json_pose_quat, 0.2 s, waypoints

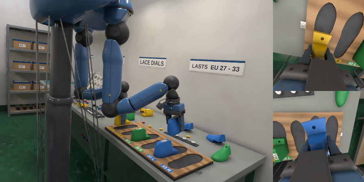R 330 -424 140, 17 -14 -98, 15 -98 16, 56. L 250 -39 61, 0 0 -100, 3 -100 0, 46. Base. Camera -360 -992 436, 59 79 -15, 80 -59 9
{"right": {"position": [0.330, -0.424, 0.140], "rotation": [0.075, 0.991, 0.082, 0.080], "gripper": 0.056}, "left": {"position": [0.250, -0.039, 0.061], "rotation": [0.001, 1.000, 0.017, 0.000], "gripper": 0.046}, "base": [0.000, 0.000, 0.000]}

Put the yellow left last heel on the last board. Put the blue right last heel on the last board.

{"right": {"position": [0.300, -0.470, 0.139], "rotation": [0.083, 0.994, 0.035, 0.067], "gripper": 0.047}, "left": {"position": [0.250, -0.039, 0.062], "gripper": 0.036}}
